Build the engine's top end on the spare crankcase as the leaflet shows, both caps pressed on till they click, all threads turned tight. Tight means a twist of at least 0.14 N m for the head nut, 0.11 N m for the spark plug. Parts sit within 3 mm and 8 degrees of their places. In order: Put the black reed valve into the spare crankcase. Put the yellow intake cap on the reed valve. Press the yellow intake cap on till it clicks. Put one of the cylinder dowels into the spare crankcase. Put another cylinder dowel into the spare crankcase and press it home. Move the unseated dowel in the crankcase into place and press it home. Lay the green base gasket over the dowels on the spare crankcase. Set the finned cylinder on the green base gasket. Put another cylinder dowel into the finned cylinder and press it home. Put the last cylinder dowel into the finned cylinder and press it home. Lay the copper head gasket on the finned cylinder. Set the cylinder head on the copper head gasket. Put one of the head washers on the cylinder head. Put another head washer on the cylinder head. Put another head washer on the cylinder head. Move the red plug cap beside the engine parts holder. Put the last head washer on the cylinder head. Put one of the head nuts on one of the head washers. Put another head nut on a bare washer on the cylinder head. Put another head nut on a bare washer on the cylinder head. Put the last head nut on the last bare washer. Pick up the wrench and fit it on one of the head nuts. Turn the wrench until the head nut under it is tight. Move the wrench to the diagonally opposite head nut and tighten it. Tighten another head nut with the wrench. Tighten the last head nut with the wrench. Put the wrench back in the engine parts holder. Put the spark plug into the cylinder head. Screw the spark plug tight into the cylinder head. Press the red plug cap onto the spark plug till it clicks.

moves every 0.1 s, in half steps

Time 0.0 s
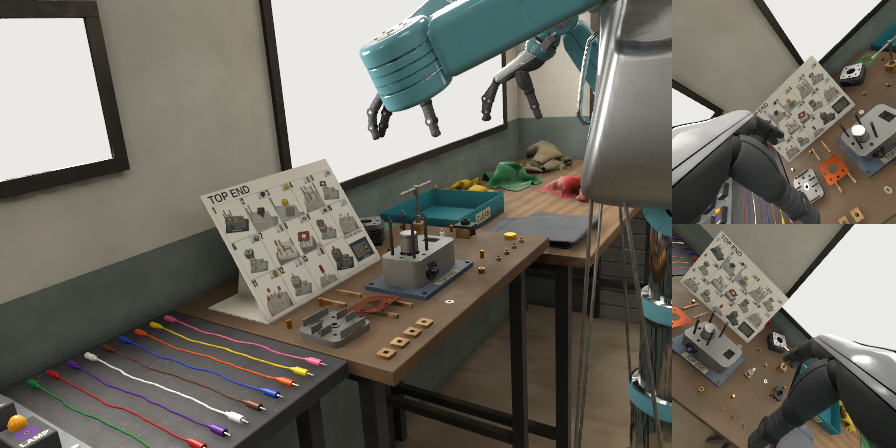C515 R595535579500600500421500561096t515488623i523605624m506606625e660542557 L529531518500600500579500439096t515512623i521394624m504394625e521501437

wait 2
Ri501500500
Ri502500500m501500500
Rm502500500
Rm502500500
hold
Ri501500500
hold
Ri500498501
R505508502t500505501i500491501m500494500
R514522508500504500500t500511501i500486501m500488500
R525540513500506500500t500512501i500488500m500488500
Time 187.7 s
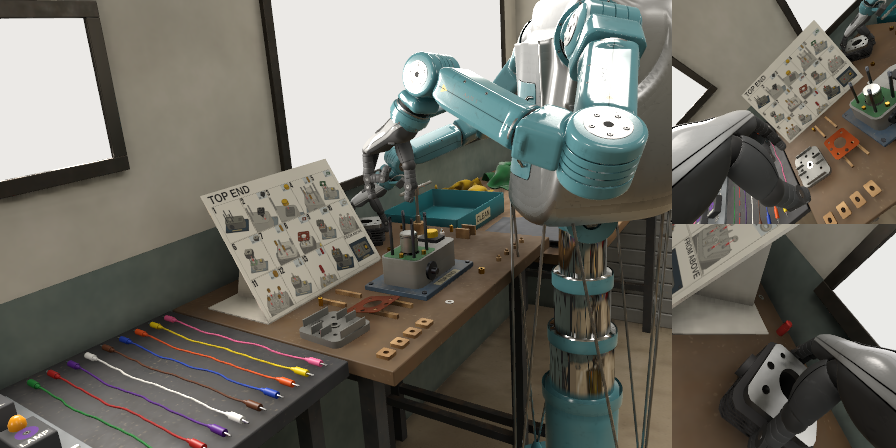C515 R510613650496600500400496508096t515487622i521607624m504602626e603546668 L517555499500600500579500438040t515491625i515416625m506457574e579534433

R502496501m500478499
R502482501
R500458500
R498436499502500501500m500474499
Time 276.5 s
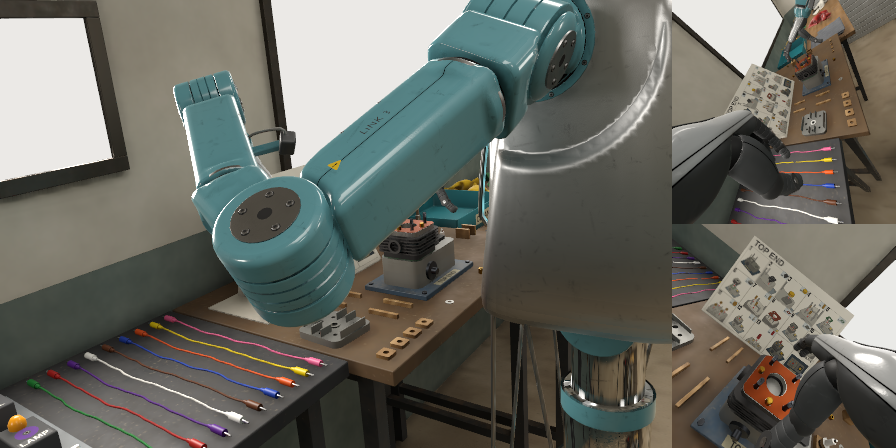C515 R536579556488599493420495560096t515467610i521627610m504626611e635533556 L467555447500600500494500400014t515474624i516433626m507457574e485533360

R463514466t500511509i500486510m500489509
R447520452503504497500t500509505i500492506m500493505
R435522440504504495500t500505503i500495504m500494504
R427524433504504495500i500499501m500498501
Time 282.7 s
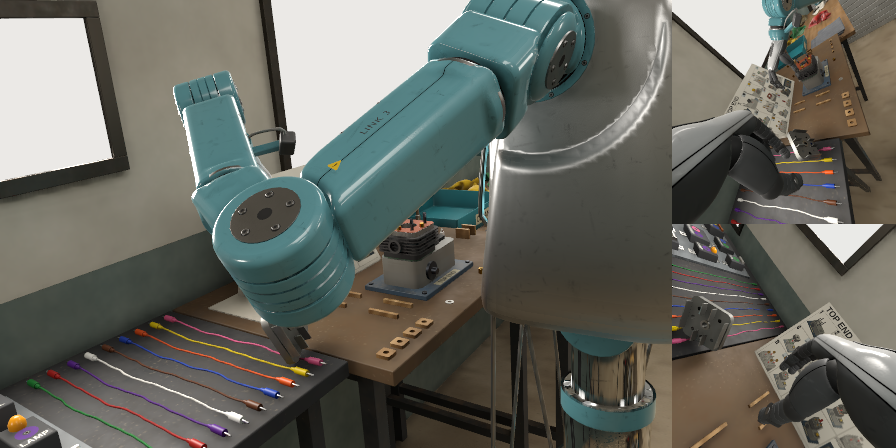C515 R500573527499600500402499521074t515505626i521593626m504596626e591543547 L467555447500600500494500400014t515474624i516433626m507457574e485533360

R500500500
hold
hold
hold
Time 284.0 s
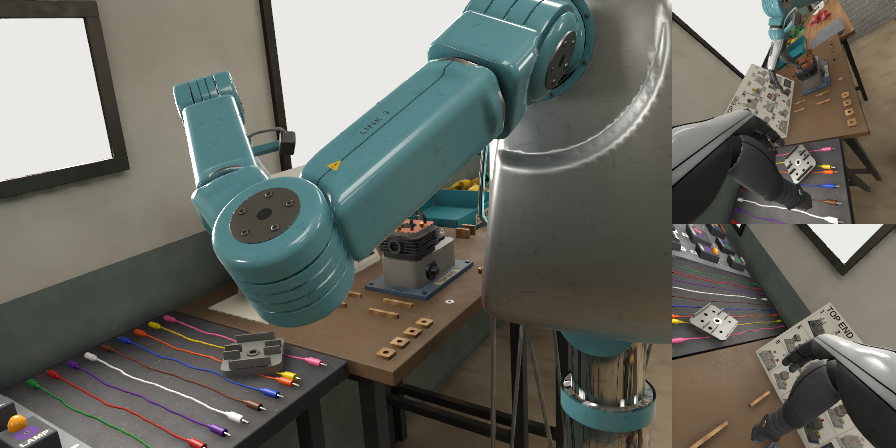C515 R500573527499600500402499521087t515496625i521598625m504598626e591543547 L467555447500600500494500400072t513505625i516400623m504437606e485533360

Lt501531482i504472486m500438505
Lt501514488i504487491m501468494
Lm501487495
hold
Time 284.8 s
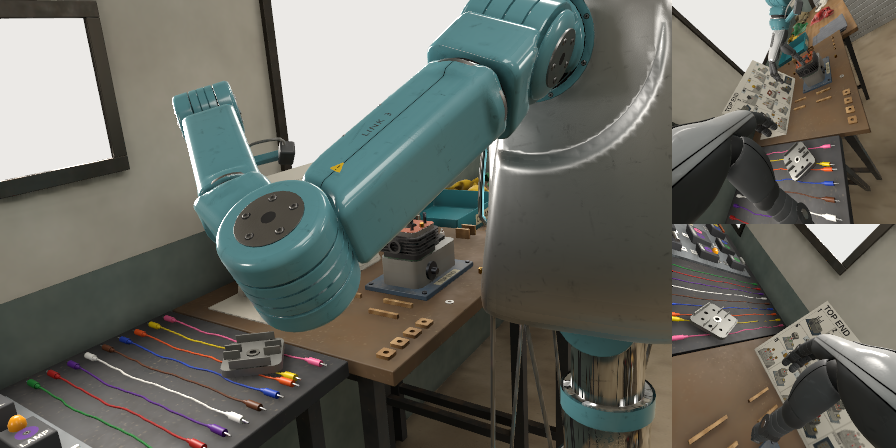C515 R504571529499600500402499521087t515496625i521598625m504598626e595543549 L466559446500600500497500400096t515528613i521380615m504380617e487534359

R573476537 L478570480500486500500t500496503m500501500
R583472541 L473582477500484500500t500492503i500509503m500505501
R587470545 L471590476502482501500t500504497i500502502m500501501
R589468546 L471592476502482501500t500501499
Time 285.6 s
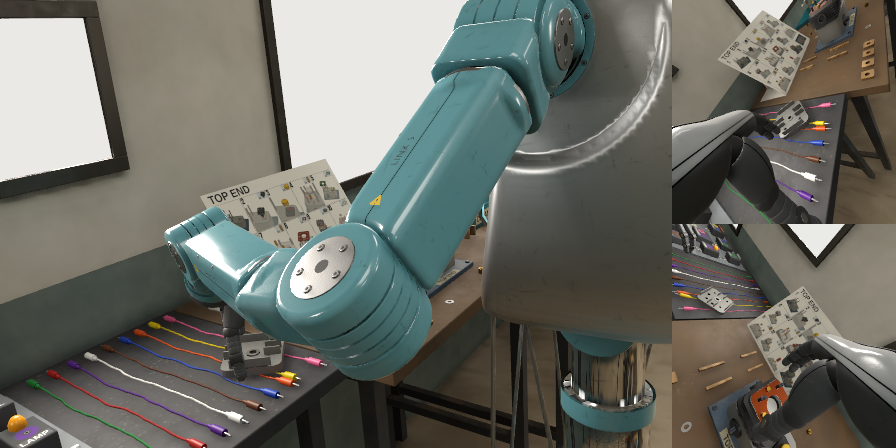C515 R540559547499600500402499521087t515496625i521598625m504598626e633528559 L454594436500600501521501402096t516522617i521385618m504383619e499543354

R564478533 L479564482500488500500
R548484526499500497500 L485548489499490502500
R530490516 L490530493499494502500
R514494508
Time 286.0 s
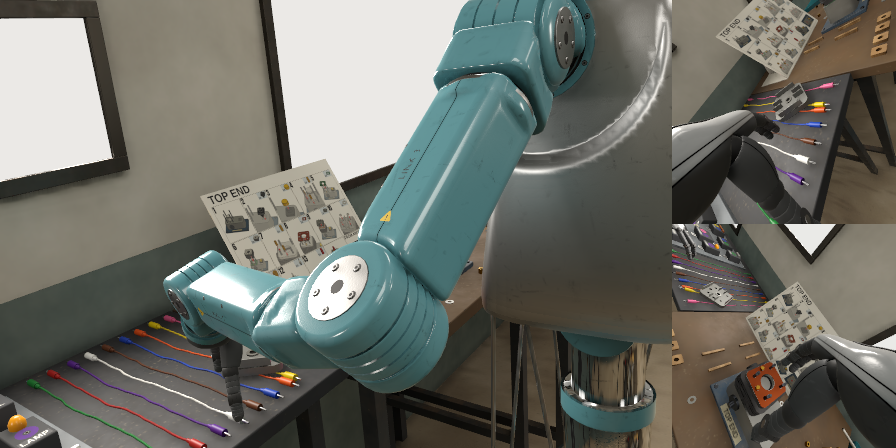C515 R550555552500600500402500521087t515496625i521598625m504598626e645517559 L451605433500600501528501404096t515523617i521383617m504383619e501546355

L498502499
L500500500
hold
hold
B503498492
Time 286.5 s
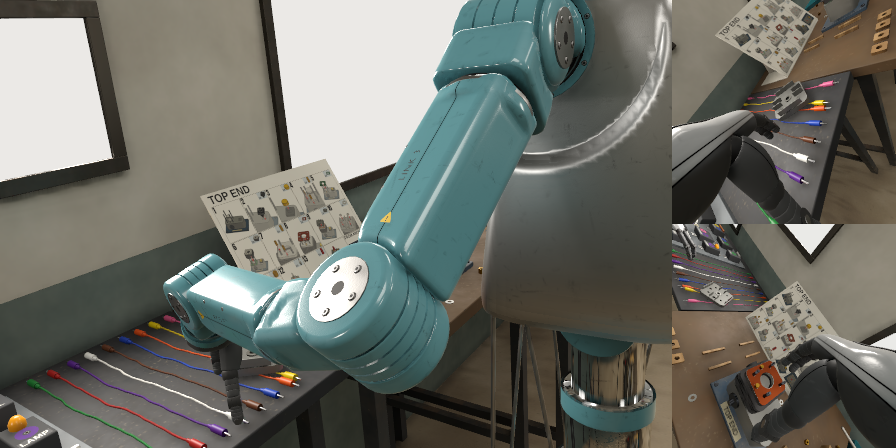C515 R551555552500600500402500521087t515496625i521598625m504598626e646516559 L451605433500600501528501404096t515523617i521383617m504383619e501547355

B510493476
B518488459
R499504506 B524484446
B526483440
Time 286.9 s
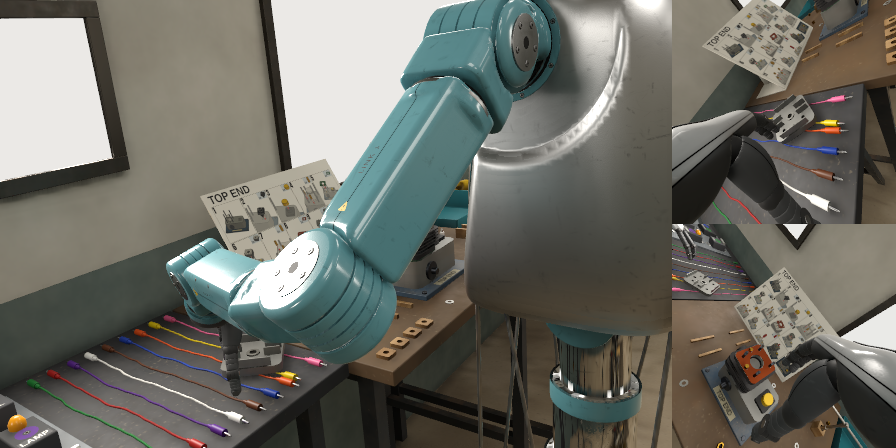C515 R561555563500600500405500532087t515496625i521598625m504598626e657516559 L449605456500600501518501402096t515523617i521383617m504383619e490547373

B525483442
B521486451
B514490466
B506496485
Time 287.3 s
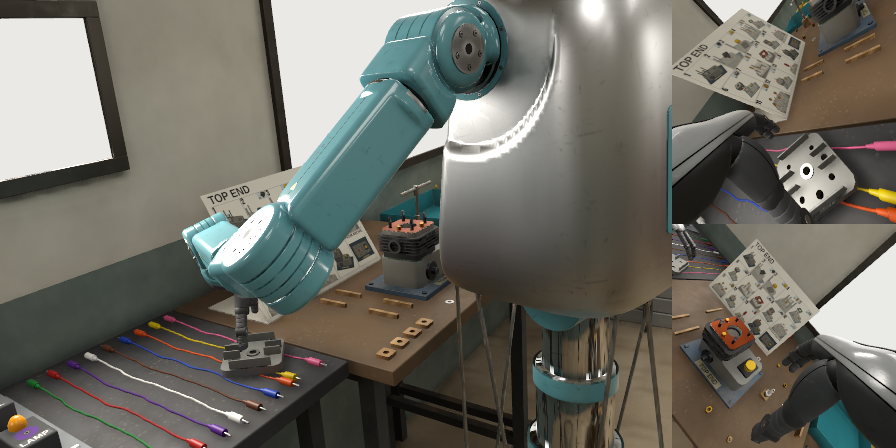C515 R577555577500600499411500546087t515496625i521598625m504598626e671516558 L450605488500600500503500400096t515523617i521383617m504383619e478547399

hold
hold
hold
hold
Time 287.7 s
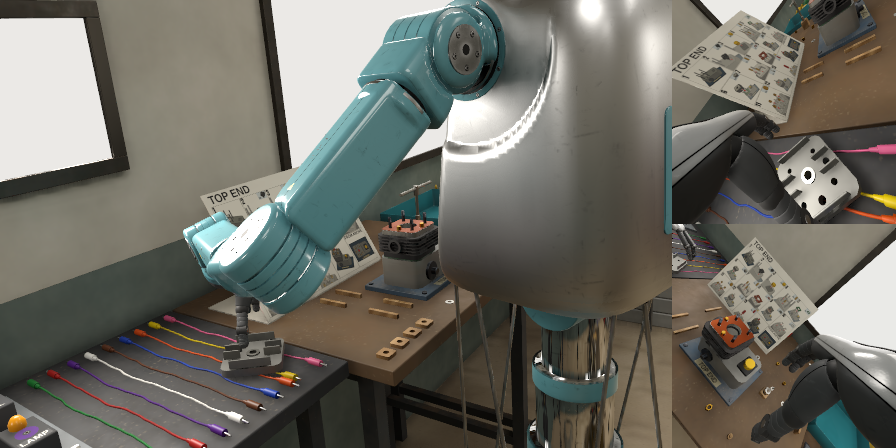C515 R577555576500600500411500546087t515496625i521598625m504598626e671516558 L450605487500600501502501400096t515523617i521383617m504383619e478547399

hold
hold
hold
hold
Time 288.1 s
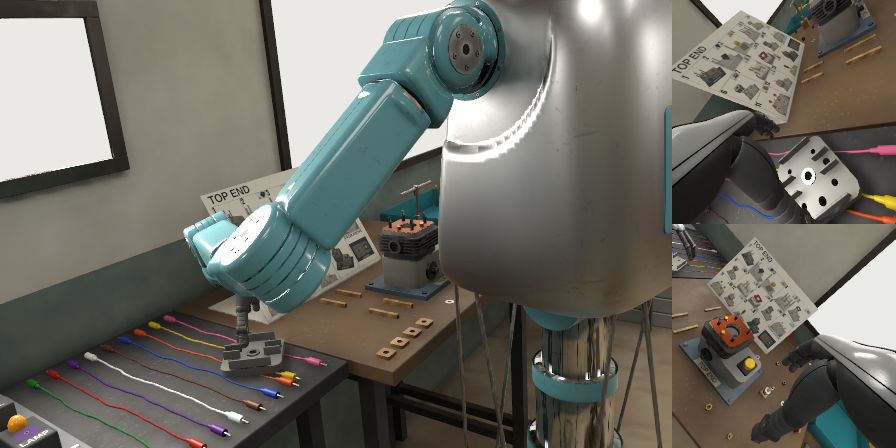C515 R577555576500600500411500546087t515496625i521598625m504598626e671516558 L450605487500600501502501400096t515523617i521383617m504383619e478547399

hold
L500512500
L501522498
L501518498
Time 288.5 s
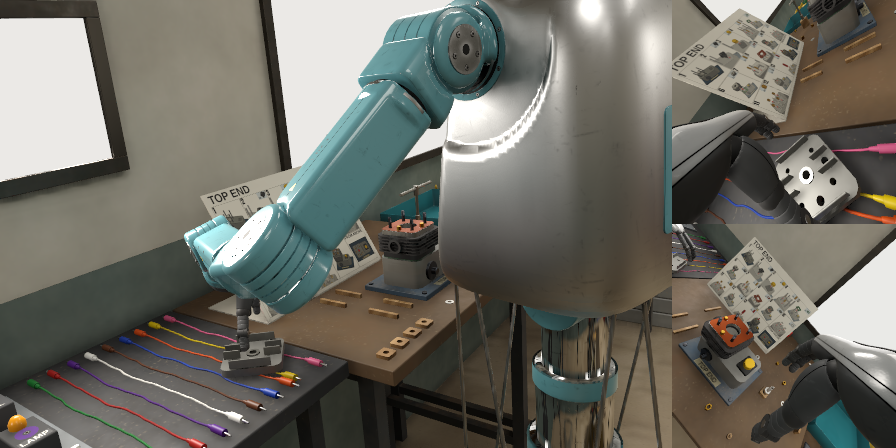C515 R577555576500600500411500546087t515496625i521598625m504598626e671516558 L450607488500600501502501400096t515523617i521383617m504383619e478547400

hold
hold
hold
L502514501
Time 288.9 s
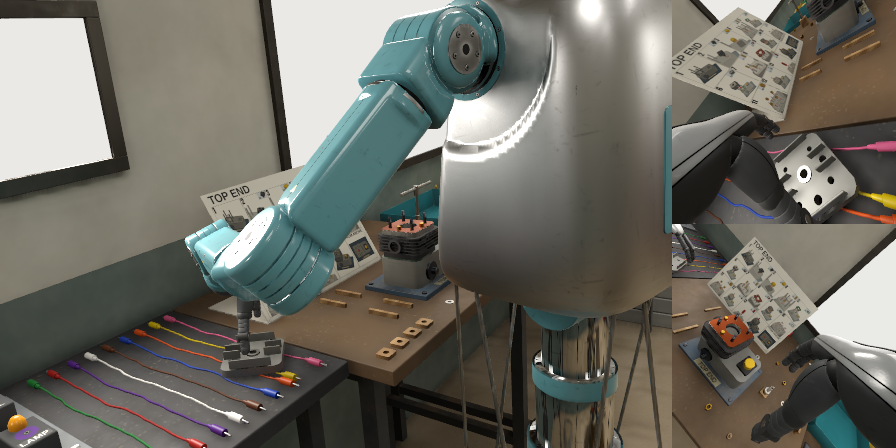C515 R577555576500600500411500546087t515496625i521598625m504598626e671516558 L450608487500600501502501400096t515523617i521383617m504383619e479548400

L503528499
L503534499
L500534500
L499532502
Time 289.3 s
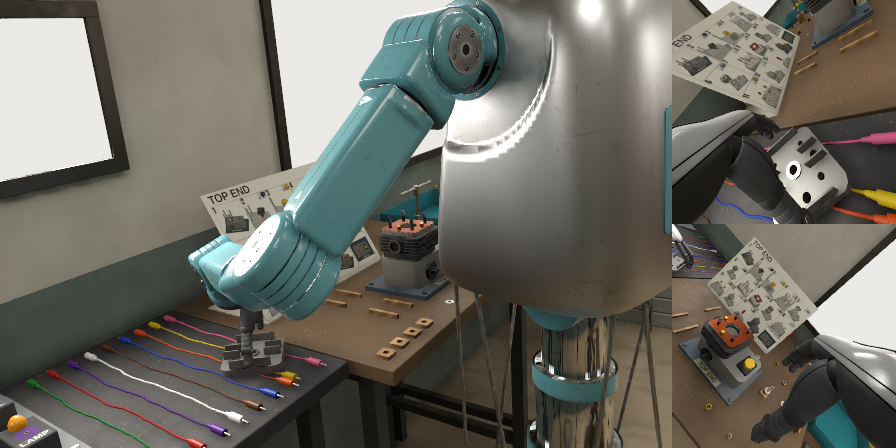C515 R577555576500600500411500546087t515496625i521598625m504598626e671516558 L450615487500600501502501400096t515523617i521383617m504383619e480550401

L500528500
L500518500
hold
hold
Lt500498501i500504502m500503502
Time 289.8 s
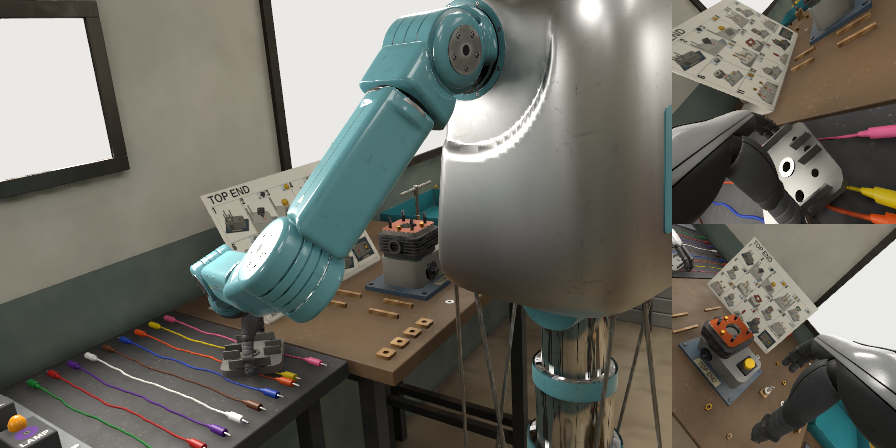C515 R577555576500600500411500546087t515496625i521598625m504598626e671516558 L450619488500600501502501400096t515523617i521383617m504383619e481552403

Lt500491505i500509506m500508505
Lt500488506i500512507m500512506
Li500513506m500512505
L500500500t500497501i500504502m500502501
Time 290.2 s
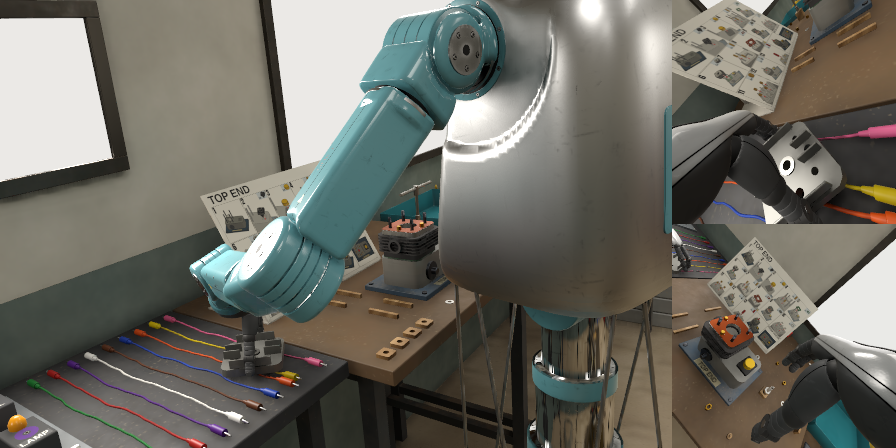C515 R577555576500600500411500546087t515496625i521598625m504598626e671516558 L450618487500600501502501400096t515519620i521391623m504395625e481552403

Lt500486504i500507502
Lt501477506i500512504m500501499
Lt501472506i499517505m500505500
hold
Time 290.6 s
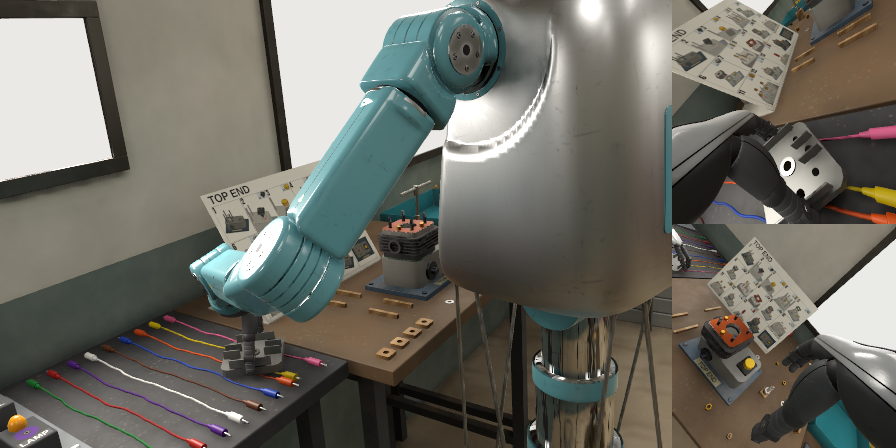C515 R577555576500600500411500546087t515496625i521598625m504598626e671516558 L450618487500600501503501400096t515514622i521392623m504396624e481551403

Lt501475505
hold
hold
hold
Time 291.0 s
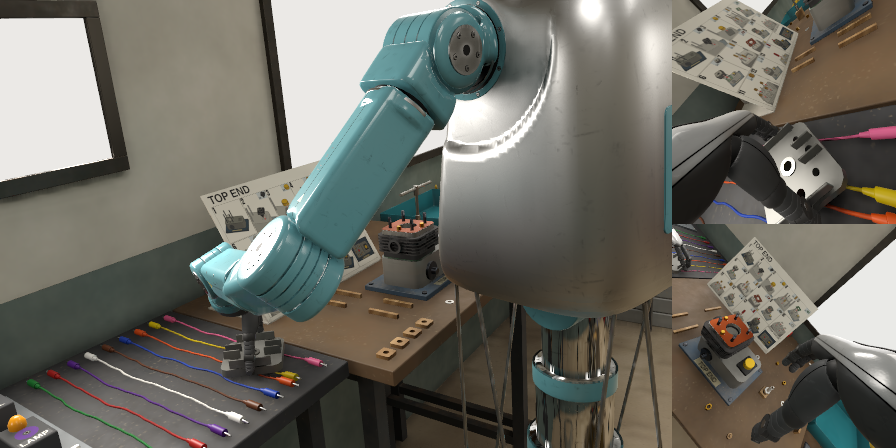C515 R577555576500600500411500546087t515496625i521598625m504598626e671516558 L450618487500600500503500400096t515514622i521392623m504396624e481551403

hold
hold
L501498498t501477505i499515504
L500490500
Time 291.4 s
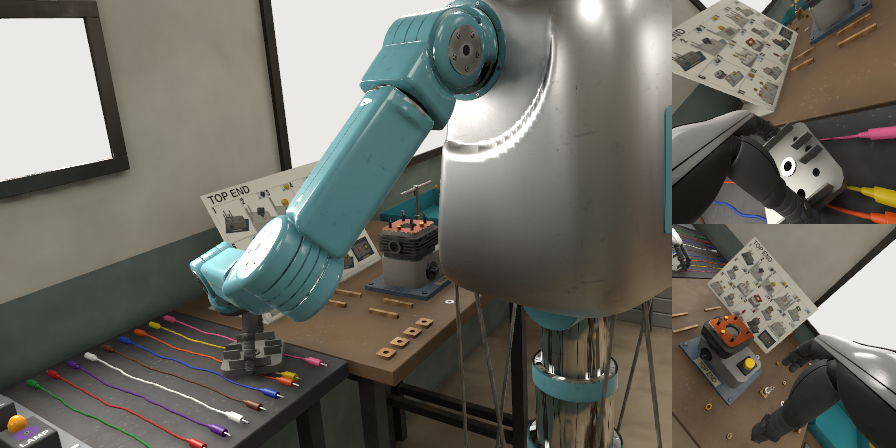C515 R577555576500600500411500546087t515496625i521598625m504598626e671516558 L450618487500600500502500400096t515515622i521392623m504396624e481551403

L500482500t501479505i499514504m500501500
L500476500
hold
L499494502
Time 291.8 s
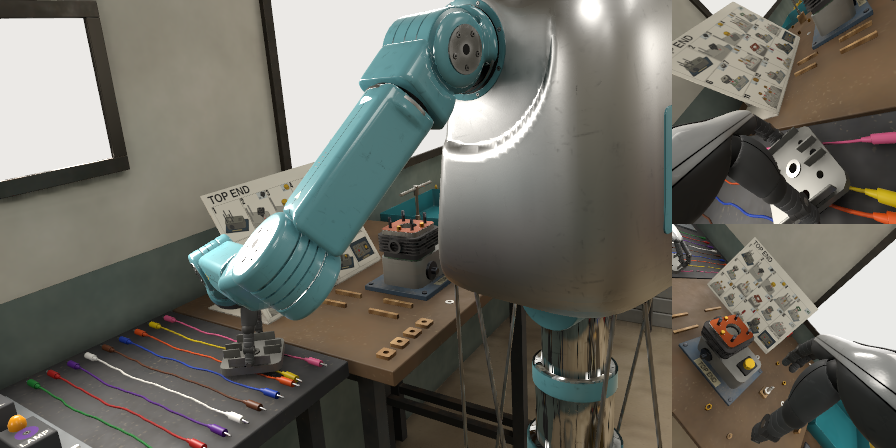C515 R577555576500600500411500546087t515496625i521598625m504598626e671516558 L450614487500600501502501400096t515510624i520397625m504397624e480550401

Li500509502
Lt500484503
hold
hold
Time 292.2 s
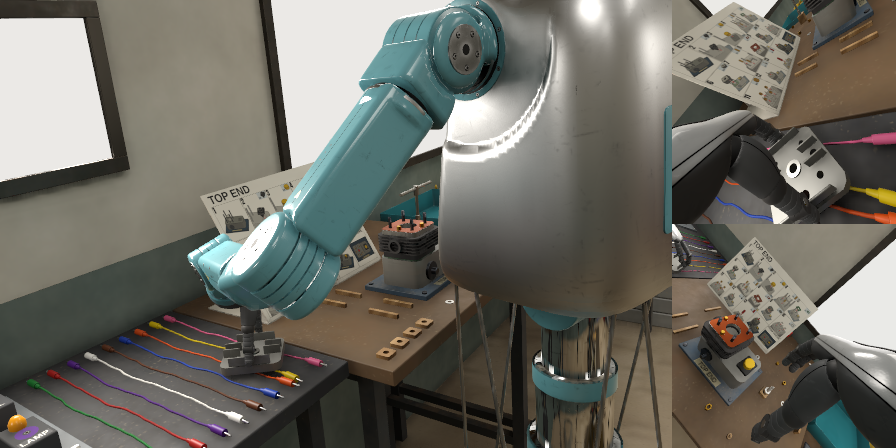C515 R577555576500600500411500546087t515496625i521598625m504598626e671516558 L450614487500600501502501400096t515510623i521397625m504397624e480550401

hold
Lt500489502i500505501
Lt500496501i500502501
Lt500501500i500499500m500499500
Lt500501500i500498499m500498500
Lt500501500i500497499m500497500
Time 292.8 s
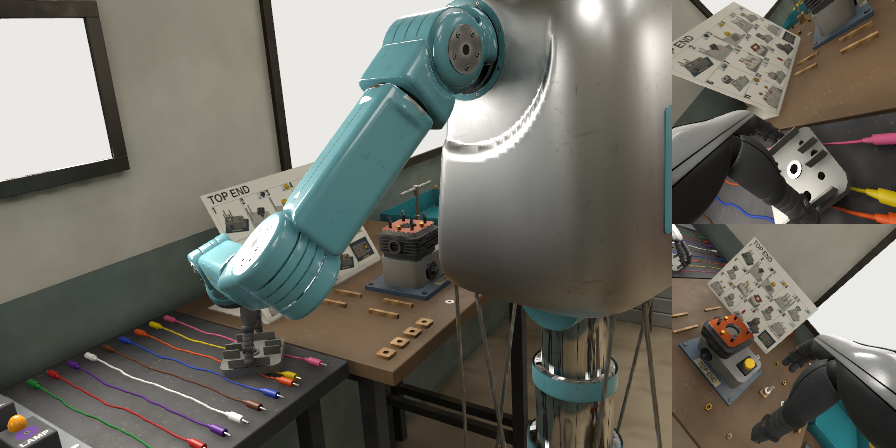C515 R577555576500600500411500546087t515496625i521598625m504598626e671516558 L450614487500600501502501400096t515513623i521397625m504396624e480550401

Lt500501500i500497499m500497500
Lt500504498i500492496m500494498
Lt500509494i500488493m500490495
Lt500509495i500489494m500490495
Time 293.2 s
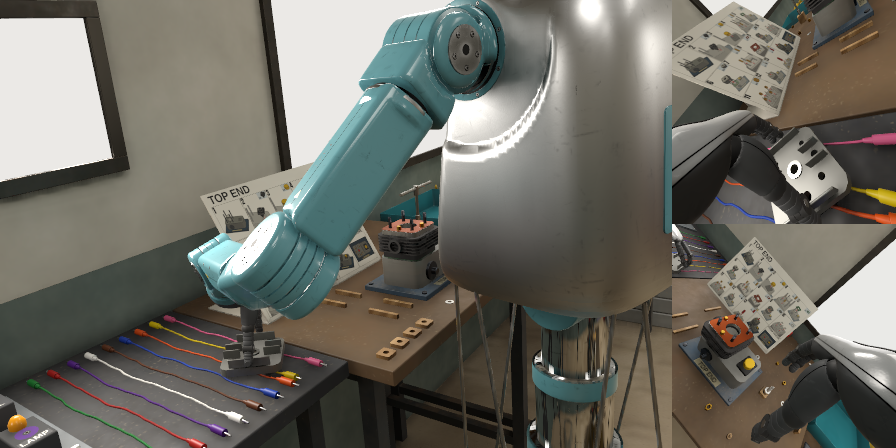C515 R577555576500600500411500546087t515496625i521598625m504598626e671516558 L450614487500600501502501400096t515518620i521392623m504389622e480550401

Li501492495m500494497
Lt500502499i501495496
Li501496497
Lt500500499i500496497
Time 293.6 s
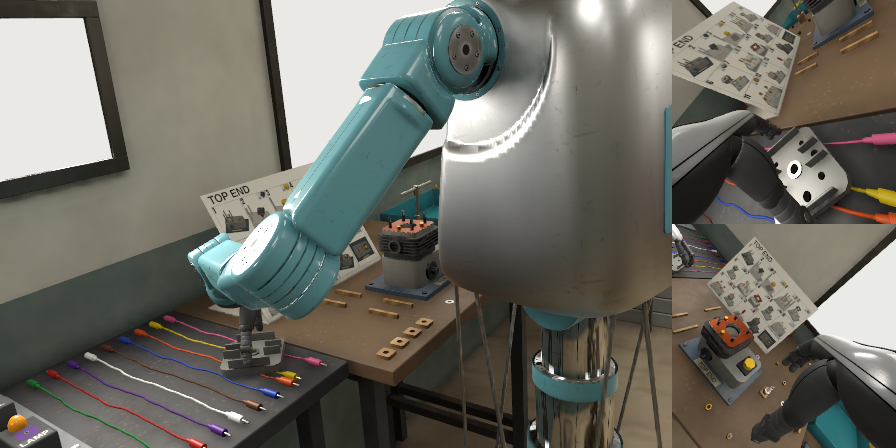C515 R577555576500600500411500546087t515496625i521598625m504598626e671516558 L450614487500600501502501400096t515522618i521387621m504384619e480550401

Li500496497
Li500496497
Li500496497
Li500496497
Li500496497
Li500496497
Li500496497
Li501496497
Li501496497
Li501496497
Li500496497
Li500496497
Li500496497
Li500496497
Li500496497
Li500496497
Li500496497
Li500496497
Li500496497
Li501496497
Li501496497
Li500496497
Li500496497
Li500496497
Li500496497
Li500496497
Li500496497
Li501496497
Li501496497
Li500496497
Li500496497
Li500496497
Li500496497
Li500496497
Li500496497
hold
Li501496497
Li501496497
Li501496497
Li500496497
Li500496497
Li500496497
Li500496497
L500506500i500497497
L499518502i500497497
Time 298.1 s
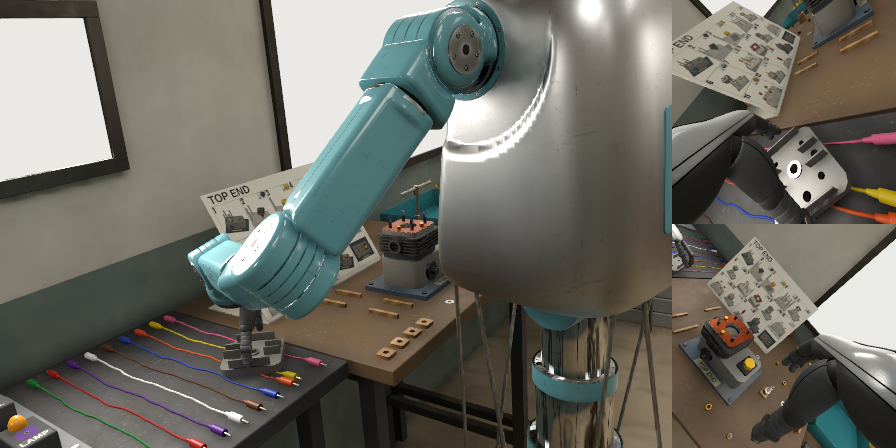C515 R577555576500600500411500546087t515496625i521598625m504598626e671516558 L450614487500600501502501400096t515522617i521386621m504383619e480550401

L501526503500502500500i500496497
L501526503i500496497
L499520502500502500500i500496497
hold
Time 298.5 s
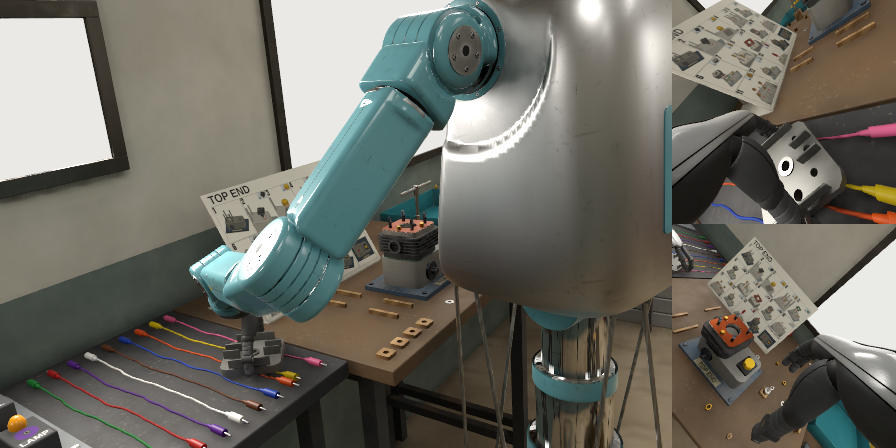C515 R577555576500600500411500546087t515496625i521598625m504598626e671516558 L450619488500600501501501400096t515522617i521386621m504383619e481552404

L500502500i501495496
Li501495495
Lt500494503i501508503m500506503
Lt500489506i500509504m500511506
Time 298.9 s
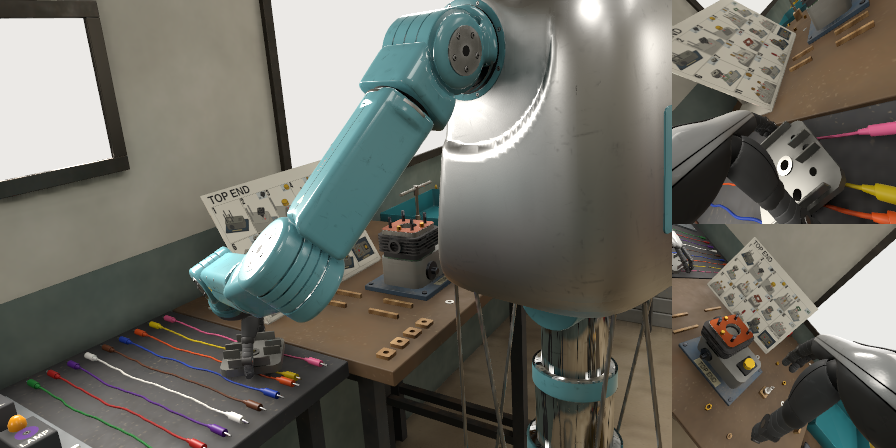C515 R577555576500600500411500546087t515496625i521598625m504598626e671516558 L450620488500600501501501400096t515521618i521385619m504385620e481552404

Lt500489506i500502501m500512505
Lt500498501i500501500m500503501
Lt501490503i499510504m501503501
Lt501490503
